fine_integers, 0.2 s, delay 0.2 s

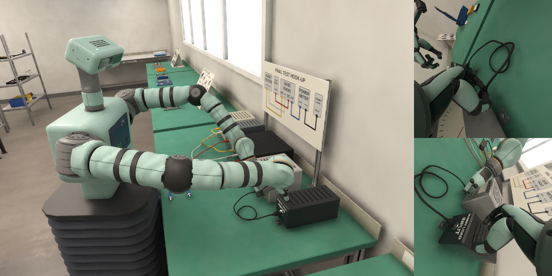R 665 -119 977, 35 5 -93, 0 100 5, 16, tips 14 20 91, 14 59 92, 5 37 62. L 591 23 887, 24 6 -97, -22 98 0, 3, tips 15 -27 90, 16 -49 91, 6 -37 53. Base. Camera 465 -870 1553, -6 91 -42, 100 4 -7
66462,-11851,97740,97,27791,691,1554,1426,1958,9052,1399,5860,9186,548,3686,6236,59085,2262,88685,-3125,28758,432,344,1493,-2695,8996,1565,-4856,9114,553,-3742,5279,0,0,0

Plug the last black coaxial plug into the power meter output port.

66460,-11859,97738,97,27790,693,1529,1473,2001,9083,1385,5927,9200,550,3686,6246,59508,2365,88608,-3126,28758,439,0,1641,-3703,8581,1732,-3880,8589,554,-3694,5309,10,1,0
